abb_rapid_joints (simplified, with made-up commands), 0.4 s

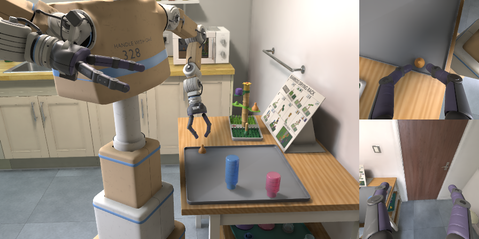R joints 34 133 -63 134 23 14 -172, 367 -417 558, 87 40 -29, 42 -91 1, 126, tips 0 -74 146, 0 74 147. L joints -6 73 -72 119 8 -26 129, 167 309 85, 34 -31 -88, -68 -73 0, 28, tips 0 23 146, 0 -22 147. Torso joints 689. Base. Camera 743 -890 713, -46 80 -38, 87 49 -2
T_ROB_R: MoveAbsJ [34.4,132.7,-63.4,133.8,22.7,13.7,-172.1], v10, fine, tool0;
T_ROB_R: g_MoveTo 126.1;
T_ROB_R: Set_thumb [0.0,-74.4,146.1];
T_ROB_R: Set_index [0.0,73.6,146.7];
T_ROB_L: MoveAbsJ [-5.8,73.3,-71.6,119.2,8.1,-25.6,129.3], v10, fine, tool0;
T_ROB_L: g_MoveTo 28.3;
T_ROB_L: Set_thumb [0.0,22.7,146.2];
T_ROB_L: Set_index [0.0,-22.3,147.1];
Set_torso [689.3];
Set_base [0.0,0.0,0.0];

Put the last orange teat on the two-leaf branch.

T_ROB_L: MoveAbsJ [-5.7,72.5,-71.5,118.2,7.8,-25.3,129.1], v10, fine, tool0;
T_ROB_L: Set_index [0.0,-22.4,147.0];
